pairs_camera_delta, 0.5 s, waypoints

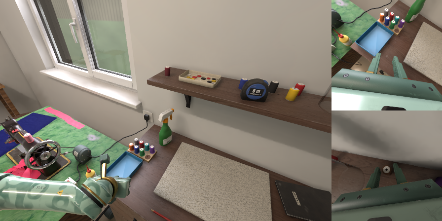R 635 -20 411, 7 25 97, 99 7 -9, 37. L -164 259 561, 7 24 97, 99 6 -8, 34. Base. Head 18 34. Camera 1476, 0 -83 -56

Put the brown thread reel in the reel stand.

R: position x=+0 y=-1 z=+0 rotation rx=-0.1 ry=-0.3 rz=-0.2 grip=-13 | L: position x=+0 y=+0 z=+0 | head pan=-0.1 tilt=+0.1
